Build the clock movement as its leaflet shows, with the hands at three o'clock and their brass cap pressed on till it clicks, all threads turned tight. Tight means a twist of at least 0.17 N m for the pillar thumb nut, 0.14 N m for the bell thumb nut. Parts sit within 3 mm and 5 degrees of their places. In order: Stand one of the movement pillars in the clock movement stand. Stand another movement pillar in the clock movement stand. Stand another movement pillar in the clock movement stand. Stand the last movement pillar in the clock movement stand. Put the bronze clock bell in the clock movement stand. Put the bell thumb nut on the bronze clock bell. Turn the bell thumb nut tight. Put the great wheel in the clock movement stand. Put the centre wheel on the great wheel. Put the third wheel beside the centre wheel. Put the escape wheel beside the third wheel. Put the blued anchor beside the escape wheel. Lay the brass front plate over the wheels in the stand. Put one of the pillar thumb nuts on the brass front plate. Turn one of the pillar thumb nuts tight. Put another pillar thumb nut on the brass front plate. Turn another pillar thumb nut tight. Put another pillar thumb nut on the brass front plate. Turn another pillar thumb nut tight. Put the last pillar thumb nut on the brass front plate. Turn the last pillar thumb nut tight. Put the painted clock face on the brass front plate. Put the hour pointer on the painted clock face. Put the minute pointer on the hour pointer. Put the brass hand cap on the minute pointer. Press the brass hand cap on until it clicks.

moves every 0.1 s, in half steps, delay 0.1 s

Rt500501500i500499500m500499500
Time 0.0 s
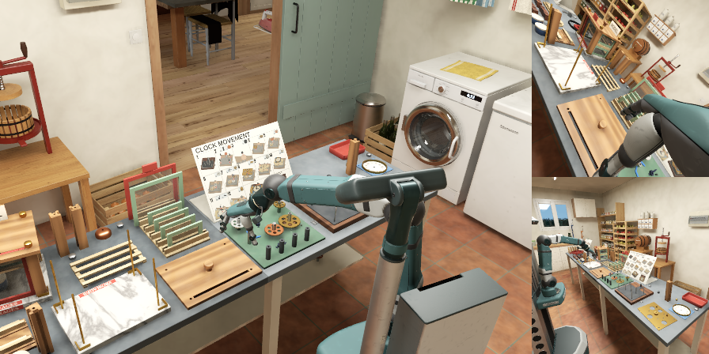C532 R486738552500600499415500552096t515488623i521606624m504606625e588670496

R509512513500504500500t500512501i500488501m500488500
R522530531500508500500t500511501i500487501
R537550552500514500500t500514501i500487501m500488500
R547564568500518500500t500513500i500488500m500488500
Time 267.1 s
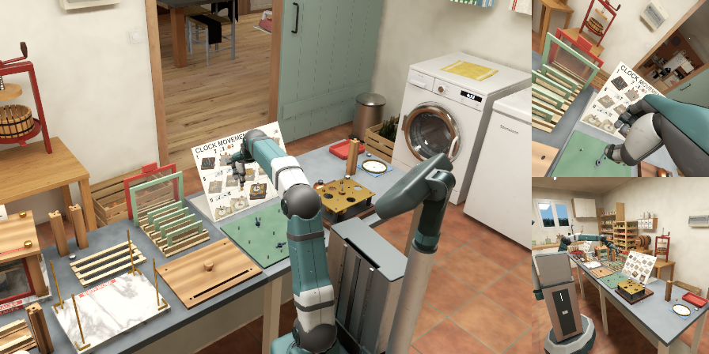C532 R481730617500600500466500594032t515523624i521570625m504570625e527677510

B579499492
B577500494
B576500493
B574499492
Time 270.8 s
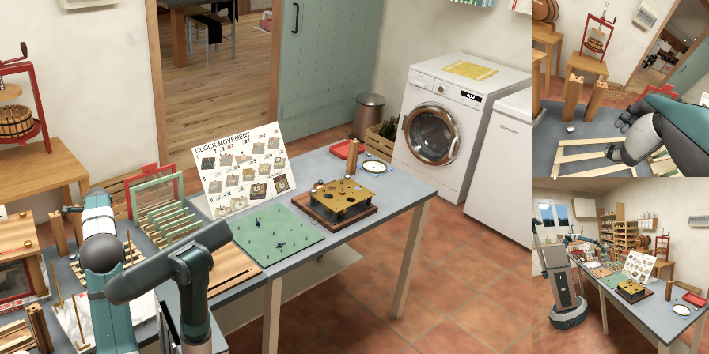C532 R369751573474596504498495600033t515523624i521571626m504570625e415682462

R454554513501516521500
R454554513499516523500
R454554513498514521500
R454554513498512518500
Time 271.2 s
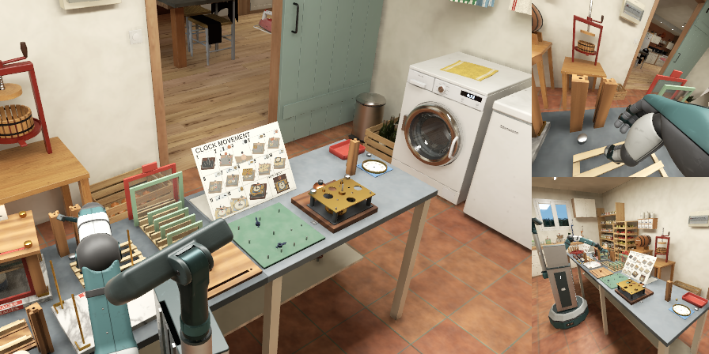C532 R359762576460591507510497599033t515523624i521571626m504570625e411686467

R457554513501508516500
R459550512500504511500
R460546510500502508500
R462542512
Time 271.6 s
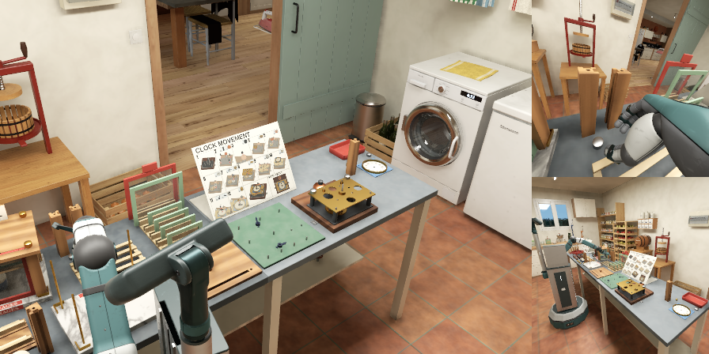C532 R350773579451587509516499599033t515523624i521571626m504570625e406692473

R466538510500500506500
R479524507
hold
hold
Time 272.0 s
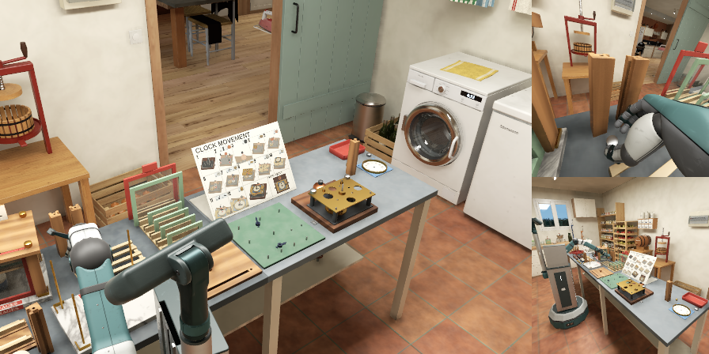C532 R343781581448585508516500599033t515523624i521571626m504570625e402697477

hold
R496512507i500499500
R491526514t500504500i500496500m500499500
R493540513t501500500i500499500m500501500
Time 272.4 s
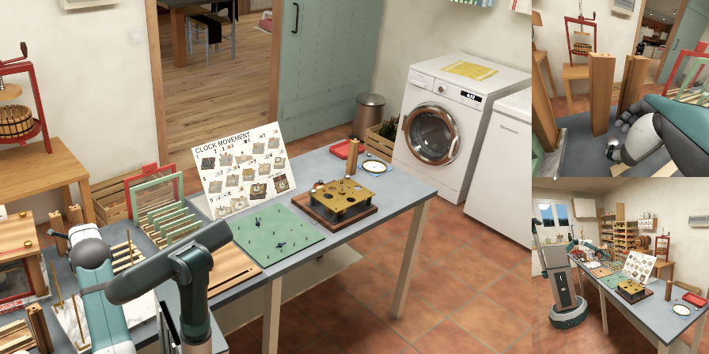C532 R343781582448585509516500599033t515523624i521571626m504570625e402698477

R497540506t500504500i500497500m500499500
R500524500t500499500i500501500
R501508499m500499500
R501502499
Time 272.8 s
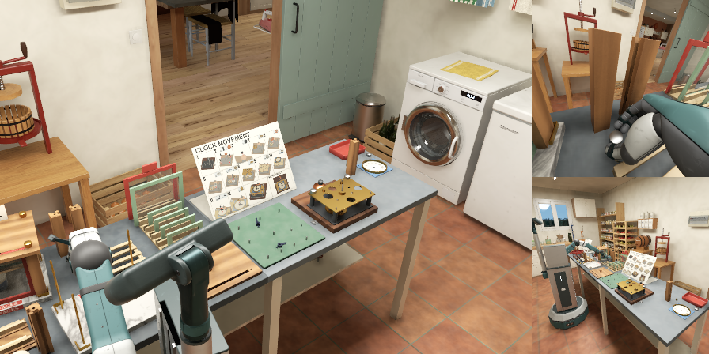C532 R342788583448585509516500599029t515525624i521568626m505570625e400702480

Rt500504500i500494500m499496500
Ri500494500
Ri500494500m500496500
Rt500504500i500494499m500496500
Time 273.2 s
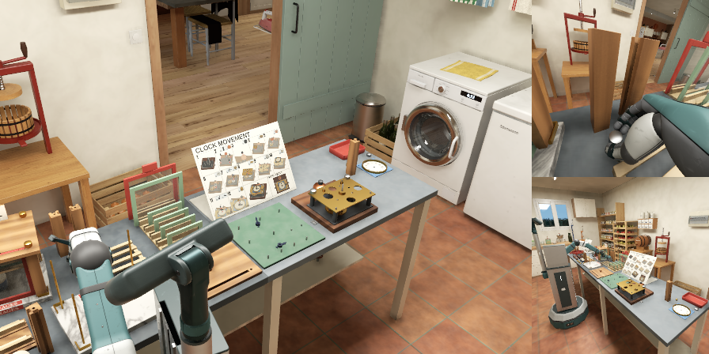C532 R342788583448585509516500599024t515527624i521565626m504567625e401702480

Rt500501500i500498499m500496500
Rt500499500i500499500m500496501
Rm500496501
Rm500496500
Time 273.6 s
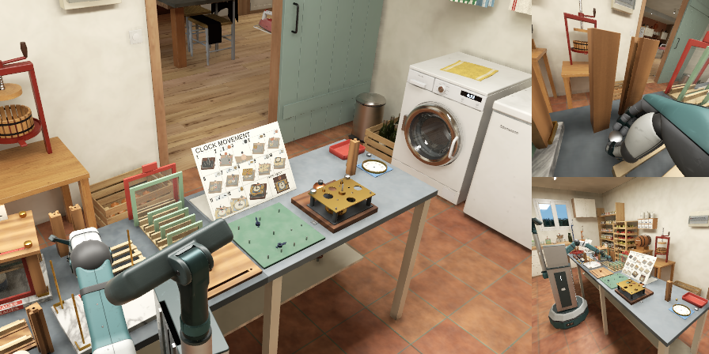C532 R342788583448585509516500599021t515527624i521563625m504563625e401702480

Rt500505499i500498499m500500499
Rt501509498i500496498m500500499
Rt501511498i500494498m500499499
hold
Rm500497499
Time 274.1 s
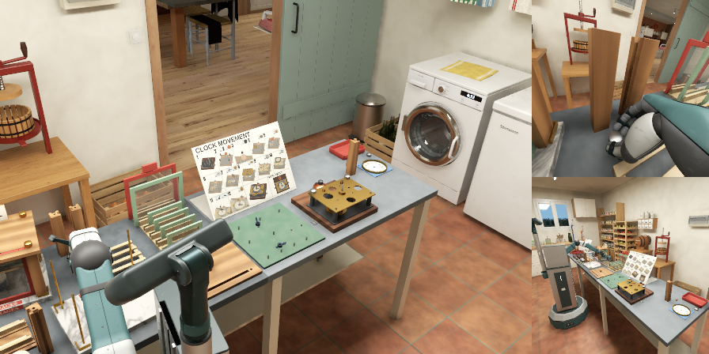C532 R342788583448585509516500599018t516529624i521562625m504563625e401702480

Rt500508498
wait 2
R499494499
R499488499
R500492500t500507499i500495499m500498500
R503500497t500505499i500496499
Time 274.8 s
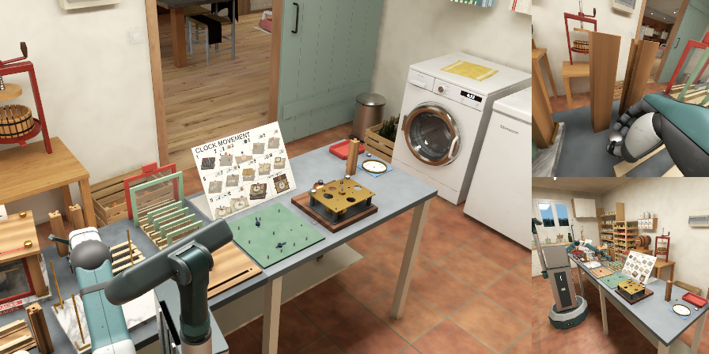C532 R342787583448585508516500599018t515529624i521562625m504563625e401701480

R506492489t501505499
R510472479m500498499
R519446465
R527428453
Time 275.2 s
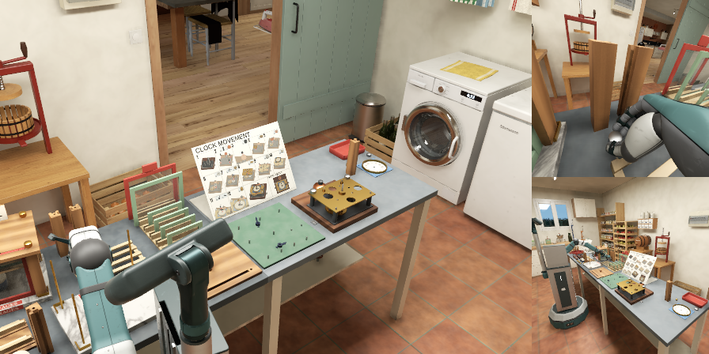C532 R343784580448585509516500599019t515528624i521562625m504563625e402699478

R530416444500500500500
R528414443t501507498m500498499
R530414444t501508498i499495499
R530414444t501509498m500497499
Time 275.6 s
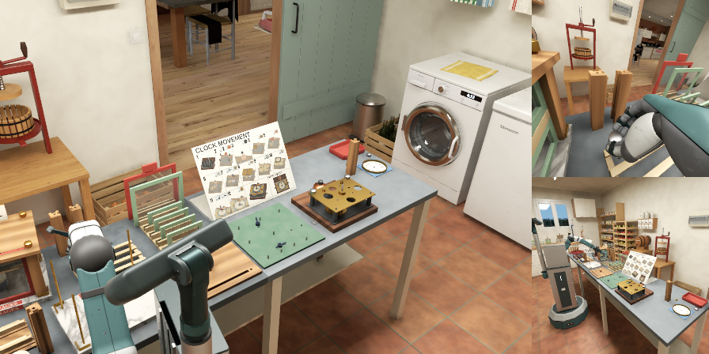C532 R349767569448585509517499599018t515529624i521562625m504563625e408686466

R530414444t501509498i499493498m500496499
R528414443i500493498
R528414443499500499500
R528412443
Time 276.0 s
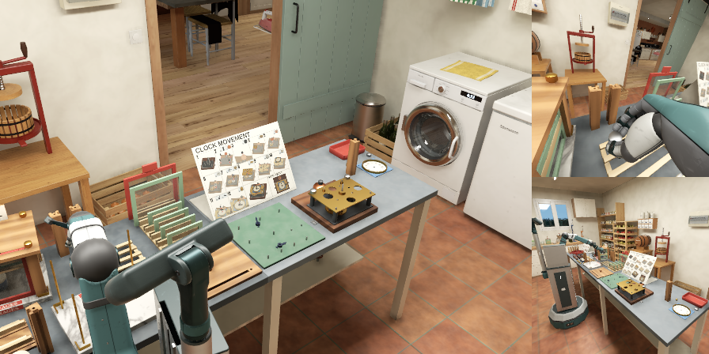C532 R356750558448585510517499599018t516529624i521562626m504562625e415677451

R528414443
R528416446
R524426452
R518442461499500501500
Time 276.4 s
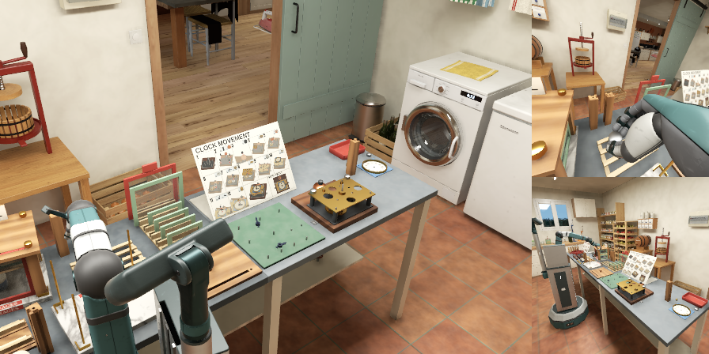C532 R362733547448585510518499598018t516529624i521562626m504562625e422671436

R509466478
R503486492t500508498i499495498
R500498500499500499500t499502500i500501500m500499500
Rt499500500i500501500
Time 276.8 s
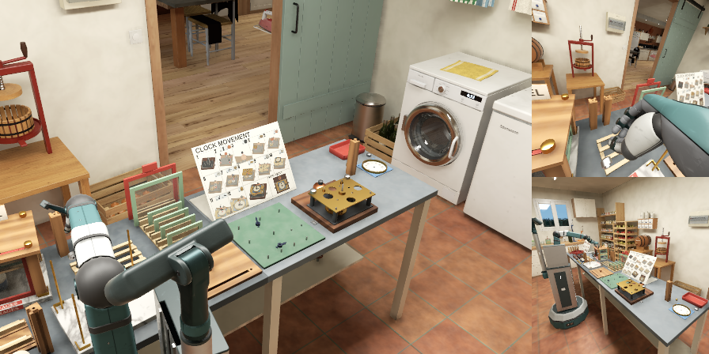C532 R364727542448585510518500598006t516536623i521556624m504559624e425670429

Rt499499502i501500502m500497501
Rt500500502
Rt500501501i500498501m500496500
Rt500505500i500495500m500495500
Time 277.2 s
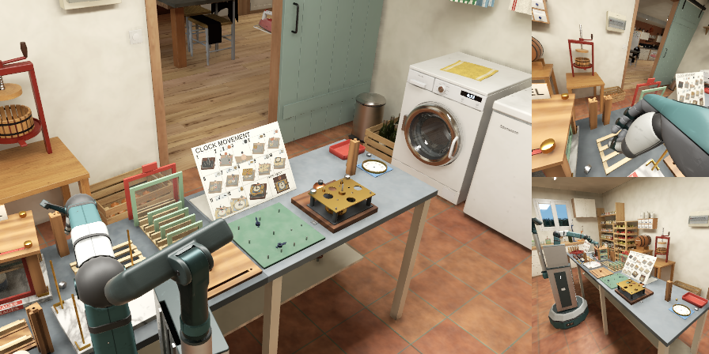C532 R364727543448585509518500598006t515535625i521557626m504557625e425670429

Rt500506500i500494500m500495500
Rm500495500
Rt500502500i500498500m500499500
Rt500506498i499495498m500498499
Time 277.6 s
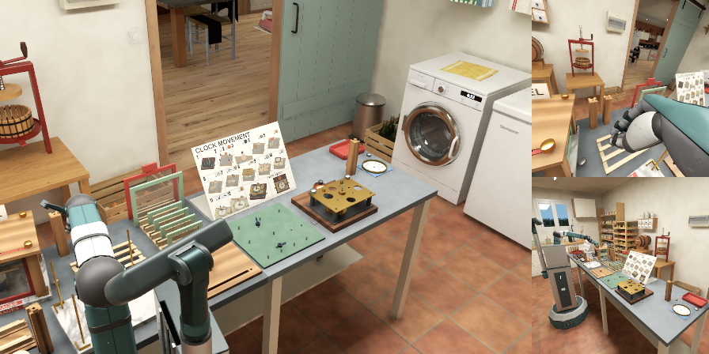C532 R364727543448585509518500598000t515540625i522552626m504551625e425670429

Rt501510496i499493497m500497498
Rt501508497m500497499
Rt501503499i500497499m500499500
B493500500
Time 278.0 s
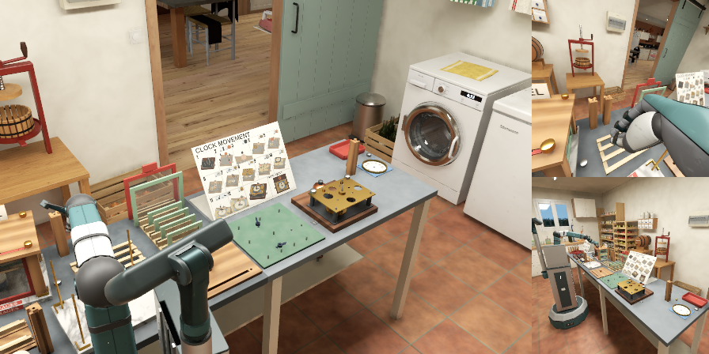C532 R364727543448585509518500598000t515542624i521551625m504550624e425670429

B500500500
hold
hold
hold
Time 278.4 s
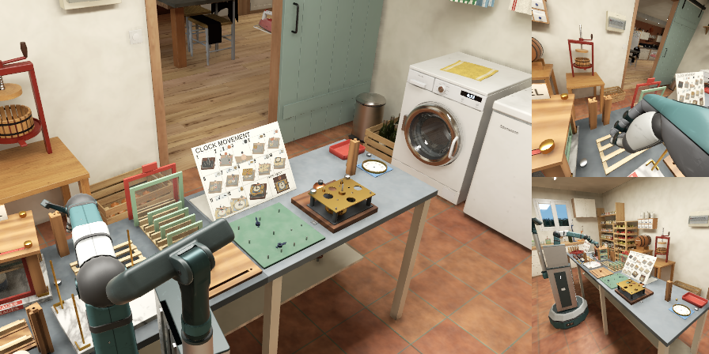C532 R363727542448585509518500598000t515542624i522551626m504550625e425670429

Rt500503499
hold
hold
hold
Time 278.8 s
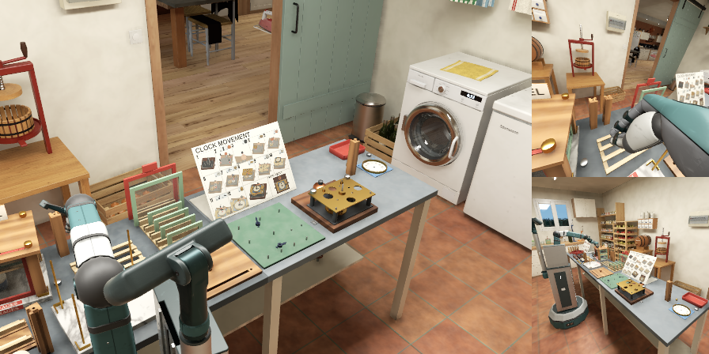C532 R363727542448585509518500598000t515542624i522551626m504550625e425670429

hold
hold
hold
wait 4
B498500500
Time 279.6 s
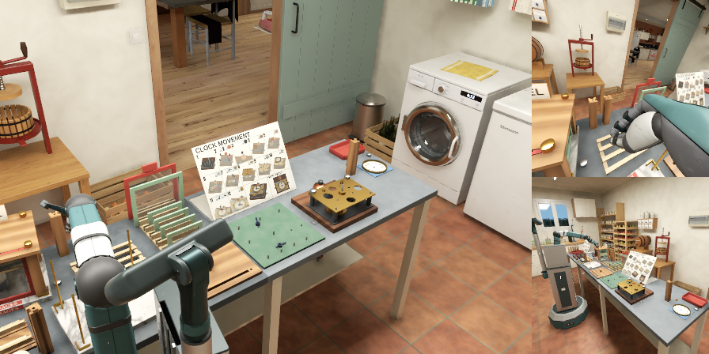C532 R364727543448585509518500598000t515542624i522551626m504550625e425670429

B490500500
B477500500
B462500500
B450500500
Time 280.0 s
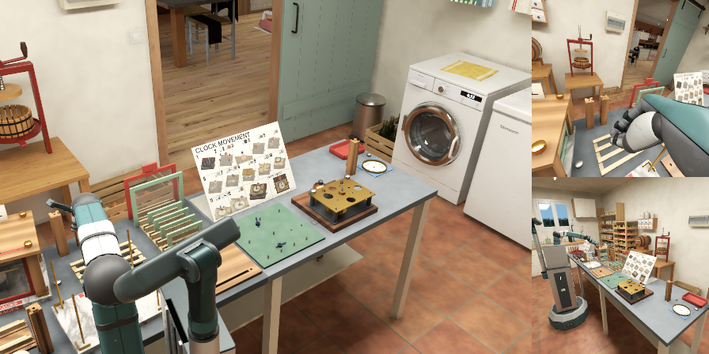C532 R369727545448585509518500598000t515542624i522551626m504550625e429670431

B442500500
B437500500
B436500500
B439500500
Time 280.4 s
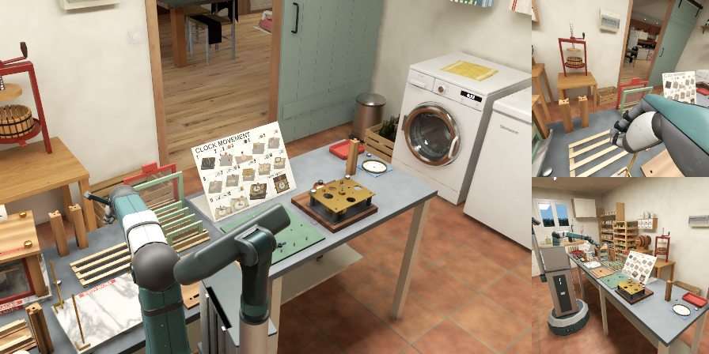C532 R391727555448585509518500598000t515542624i522551626m504550625e449670441

B446500500
B457500500
B471500500
B485500500
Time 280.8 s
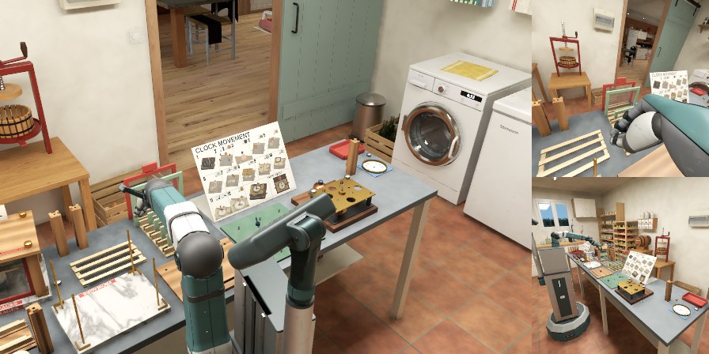C532 R410727564448585509518500598000t515542624i522551626m504550625e469670450

hold
hold
hold
hold
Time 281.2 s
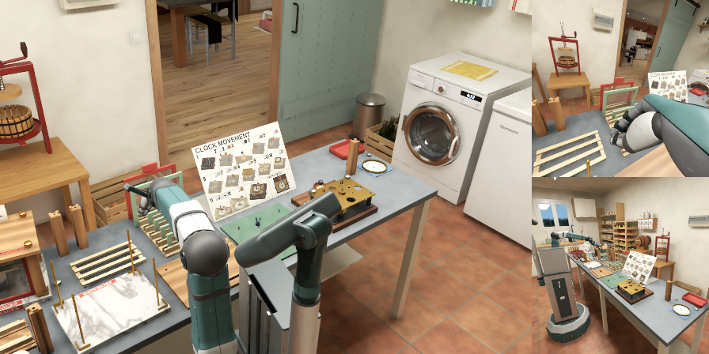C532 R411727565448585509518500598000t515542624i522551626m504550625e473670452

R476506498500492497500t501502499i500498499m500501500
R449512496500484492500t500495500i500505501m500507501
R427518495502476487500t500486500i501515501m500514501
R415518495502472484500t500482501i500516501m500517501
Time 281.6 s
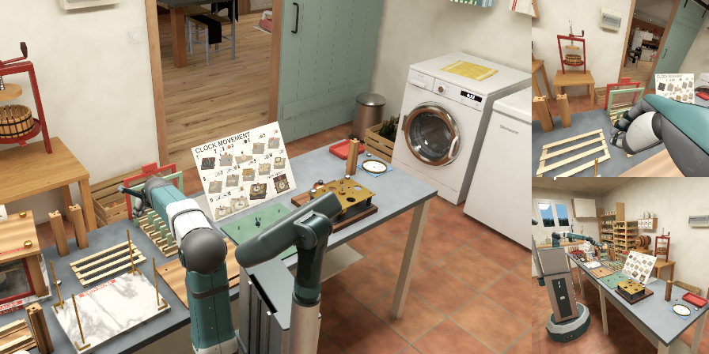C532 R405728564451587506511499599000t515540624i522553626m504554625e471670454

R408520491502470484500i499514499m500514500
R405522491502470484500i499508499
R404522489503470486500
R405520491503470486500
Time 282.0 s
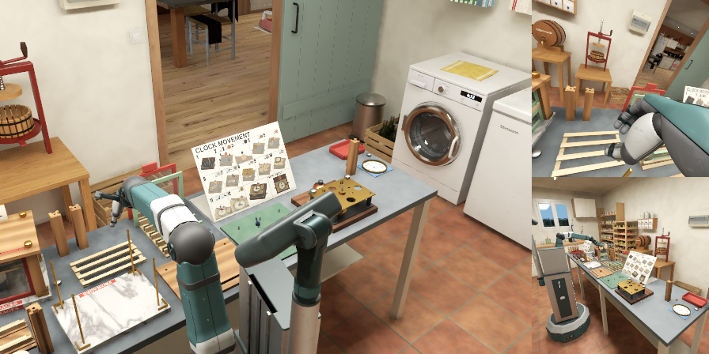C532 R387733563461592497489499599031t515523625i521569625m504570625e464673462

R405520491503470486500
R404522489503470486500
R406524488503472486500
R408528488503474489500
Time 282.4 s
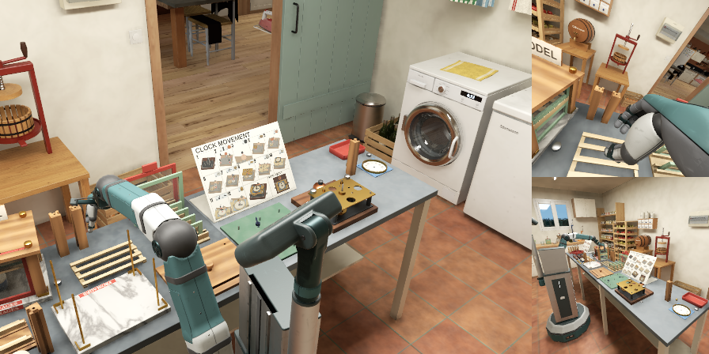C532 R369737561472596491468499595032t515523625i521570625m504570625e454678471

R415540487504476490500
R421554484503478492500
R435568481502484496500
R450578482501490499500
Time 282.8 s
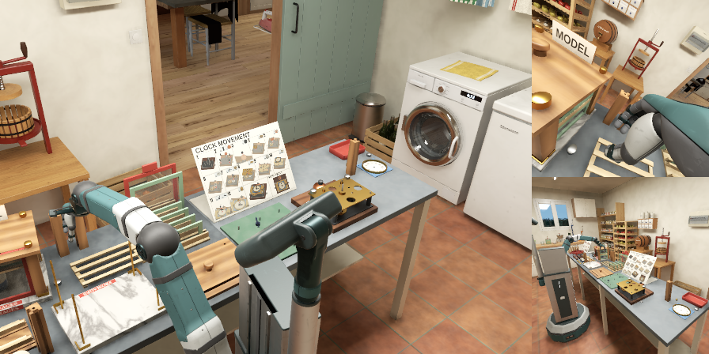C532 R353747558481598489452501588032t515523625i521570625m504570625e443685477

R461582482501492501500
R468582484501494501500
R474578484500496500500
R478570488500496500500
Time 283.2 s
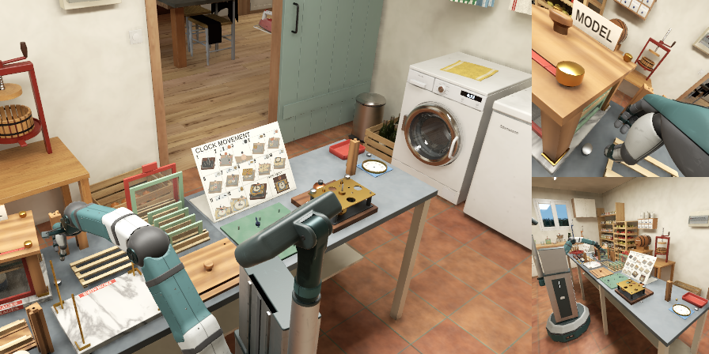C532 R345763555482598489447500585032t515523625i521570625m504570625e436690480

R483562491
R486558491500498500500
R487552493
R489548494500498500500
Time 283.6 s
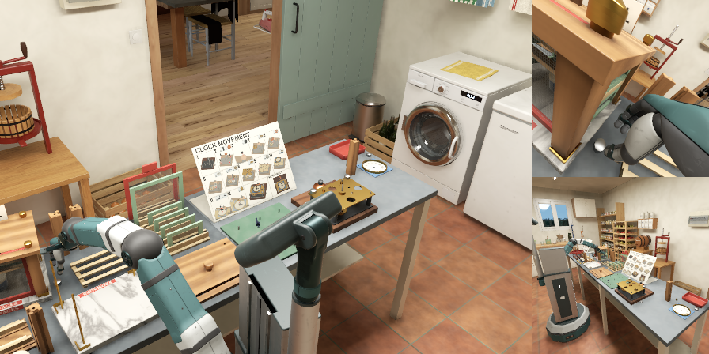C532 R342776553482598488446500584032t515523625i521570625m504570625e432694482

R493530496
hold
hold
hold
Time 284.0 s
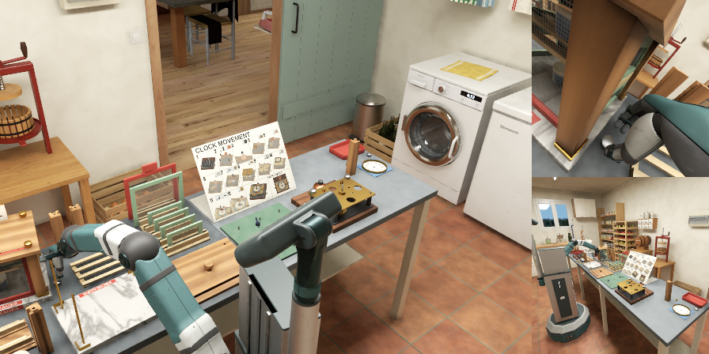C532 R340781553482598488445500584032t515523625i521570625m504570625e430697483

R496514496t500499500i500501500m500502500
R493528493501498501500
R493536493i500501500
R497534497
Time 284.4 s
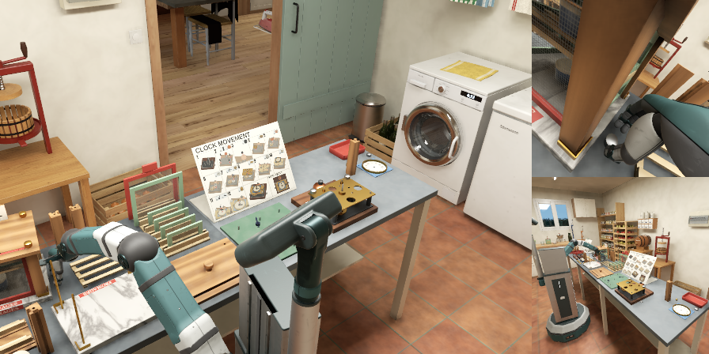C532 R339785552482598488445500583034t515522625i521571626m504572626e429698483

R500522500
hold
hold
Rt501507500i500495500m500495500
hold
